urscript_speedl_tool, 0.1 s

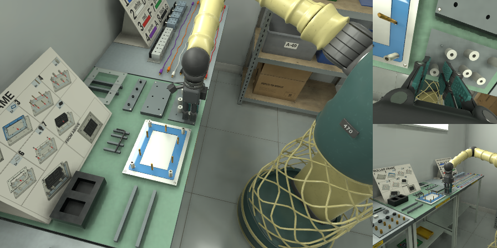R 59 674 604, 1 100 0, 22 0 98, 31. Base. Camera 1568, 5 77 63, 100 -6 0

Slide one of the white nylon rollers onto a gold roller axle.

speedl(in_tool([0.000, -0.006, 0.008, 0.03, 0.01, 0.00]), a=5)
rq_move(184)
set_base([0.000, 0.000, 0.00])
